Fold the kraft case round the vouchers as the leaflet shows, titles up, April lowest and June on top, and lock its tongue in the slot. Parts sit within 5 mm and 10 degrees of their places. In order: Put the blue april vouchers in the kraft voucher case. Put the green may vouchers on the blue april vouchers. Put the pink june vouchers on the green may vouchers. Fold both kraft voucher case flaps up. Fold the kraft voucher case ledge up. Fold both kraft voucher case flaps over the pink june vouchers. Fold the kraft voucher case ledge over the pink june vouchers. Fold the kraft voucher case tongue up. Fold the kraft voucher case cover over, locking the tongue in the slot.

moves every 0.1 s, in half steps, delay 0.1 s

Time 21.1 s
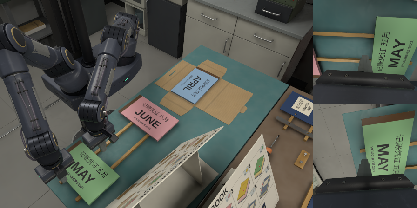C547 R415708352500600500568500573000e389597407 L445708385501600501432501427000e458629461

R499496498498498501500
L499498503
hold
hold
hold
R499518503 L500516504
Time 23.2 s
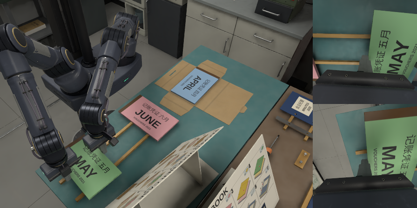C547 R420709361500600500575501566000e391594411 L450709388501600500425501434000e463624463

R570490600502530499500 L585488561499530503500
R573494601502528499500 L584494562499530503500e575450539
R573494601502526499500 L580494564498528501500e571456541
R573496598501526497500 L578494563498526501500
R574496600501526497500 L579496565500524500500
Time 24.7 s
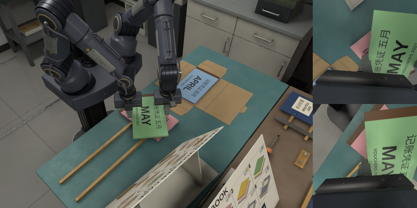C547 R471707431499600500600501508000e423587433 L512707434500600500400500492000e504601496

R579496592501522497500 L568498562501522502500
R578496591499522498500 L565498561501522502500
R582496593499522498500 L566498563501524502500
R581498591500522496500 L565498561501524502500
R581496591500522496500 L563498562501524502500
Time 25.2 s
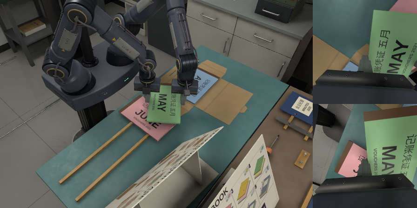C547 R492707456498600500599502486000e442591450 L532707451500600500401501514000e514601512

R580496590501524497500 L561498559501522502500
R579496588501524497500 L558498558501524502500
R579498585500524496500e547538555 L557498557500526500500
R580498587500526496500 L557498557500526500500
R580498587501528497500 L555500556501526502500
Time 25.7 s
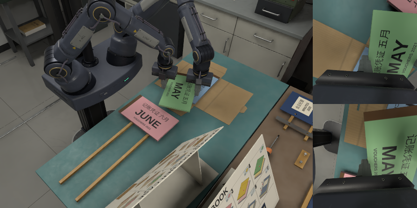C547 R511708479498600500594501466000e454600465 L549707465501600499406501535000e520602523

R582498586501530497500 L552502555501530502500
R580502583500532496500 L548504553501532502500
R574504577500532496500 L541508545501532502500
R565508566500530496500 L532510537501530502500
R543504540500520496500 L517506525501520502500
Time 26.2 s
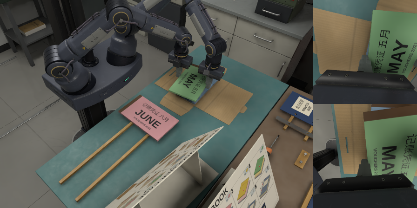C547 R528709499498600500583501444000e463613479 L562708476500600499417501556000e524605529

R522500517 L503502512
hold
R503496498501502497500 L493500504503502501500
hold
L493498504501500502500
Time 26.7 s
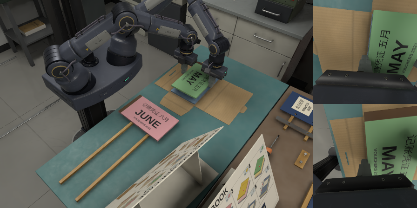C547 R534710505499600500578501437000e465619483 L565710479501600500423501563000e525607531

hold
hold
hold
R501514495 L489516502501502502500
R499530494499502498500 L487532498
R498534492 L488536500501502502500
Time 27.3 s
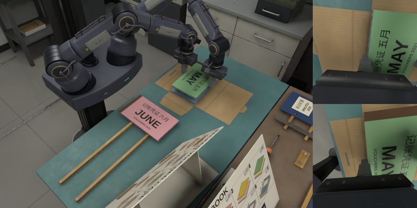C547 R534711505499600501578501437000e466620483 L565710479501600499423501563000e526607531

R500522493 L492524502
L493512504
R502500496
hold
hold
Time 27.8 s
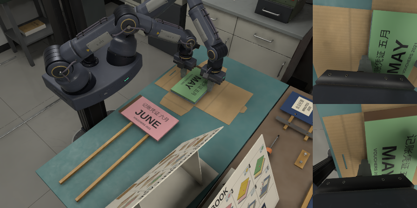C547 R533717504499600500577501436000e467622484 L565716478500600499423501564000e528610529

R494488501 L501488497
R483476503499496498500 L508478493503496501500
R468462489499484498500 L501464490500484500500
R455458464499474498500 L488458491500472500500
R444464442500466500500 L476464487500466500500
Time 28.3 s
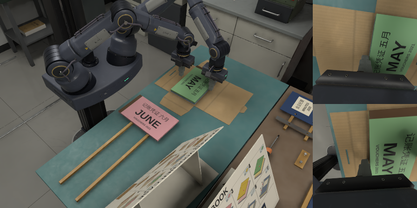C547 R529712503500600500581500442000e464617483 L565711477500600499419500558000e527609529

R438476432500462500500e467442438 L466476483500462500500
R433488424500460500500 L458488481500460500500
R430492423500462500500 L454492478500462500500
R429494417501462502500 L448494475500462500500
R429496412501460502500 L442496474500460500500
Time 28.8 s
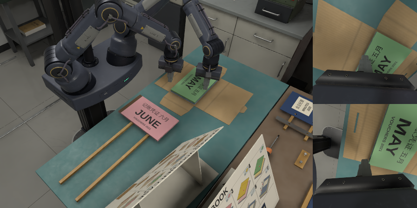C547 R512707482500600500597500476000e453599465 L555707471500600499403500525000e520602525

R429498412500460500500 L438498470501460502500
R428498411498460501500 L435498469500460500500
R432498410498462501500 L433498470500462500500
R433498407500462500500 L430498470500460500500
R436498410500462500500 L428498469500462500500
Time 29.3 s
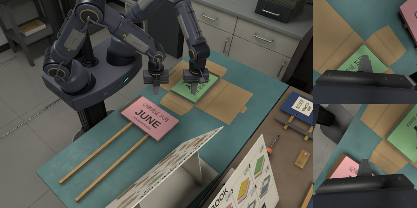C547 R495707459500600500599500511000e441592447 L539707464500600500401500489000e513598518

R438500409498460501500 L426498470500460500500
R444500415498460501500e454496435 L428498473500462500500
R449498419500462500500 L431498474500462500500
R453498421500462500500 L432498476500462500500
R457500425498462501500 L431498478500460500500
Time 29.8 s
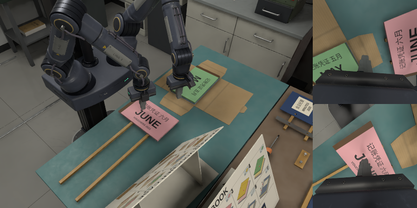C547 R482707438500600501591500542000e430590433 L522707457501600500409500459000e506594512

R465502430498460501500 L433500482500460500500
R474500437500460500500 L438502486500462500500
R482500448500464500500 L446502493498464501500e479494485
R489500458500470500500 L455500495498468501500e481494488
R493500476498480501500 L473500498501480502500
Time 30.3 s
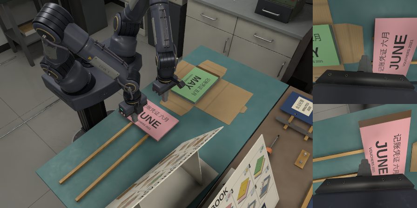C547 R475707421500600501570499571000e421591422 L506707452500600500430500429000e496591505

R497500490 L487500498500492500500
R499500498500498500500
L499498503
hold
hold
